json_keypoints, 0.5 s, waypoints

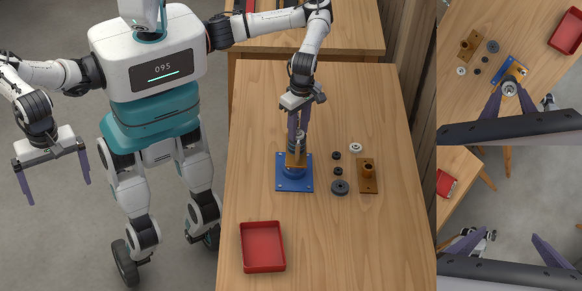R 472 -407 1193, 0 0 -100, 0 -100 0, 128. L 408 317 999, 0 0 -100, 23 -97 0, 40. Camera 1532 -491 2301, -64 31 -70, 45 89 -2
{"right": {"points": [472.0, -407.2, 1313.2, 472.0, -333.2, 1193.2, 472.0, -481.2, 1193.2]}, "left": {"points": [407.6, 316.9, 1119.1, 415.0, 288.1, 999.1, 400.9, 346.5, 999.2]}}

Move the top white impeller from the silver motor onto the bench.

{"right": {"points": [472.1, -407.0, 1313.2, 472.3, -333.0, 1193.2, 471.9, -481.0, 1193.2]}, "left": {"points": [406.6, 320.4, 1176.5, 413.6, 293.6, 1056.5, 400.6, 347.8, 1056.6]}}
